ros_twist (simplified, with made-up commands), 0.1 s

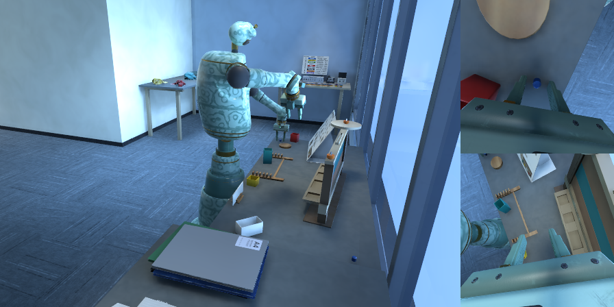R 322 -335 381, 25 40 -88, 84 -54 -1, 46. L 445 417 16, 0 0 -100, -92 39 0, 42. Base. Camera -106 -1835 744, 7 93 -35, 100 -7 2

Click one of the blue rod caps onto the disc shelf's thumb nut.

right_twist: {linear: {x: 0.000, y: 0.000, z: 0.000}, angular: {x: 0.00, y: 0.00, z: 0.00}}
right_gripper: {position: 0.046}
left_twist: {linear: {x: 0.001, y: 0.000, z: -0.006}, angular: {x: 0.00, y: 0.00, z: 0.00}}
left_gripper: {position: 0.002}
cmd_vel: {linear: {x: 0.000, y: 0.000}, angular: {z: 0.00}}
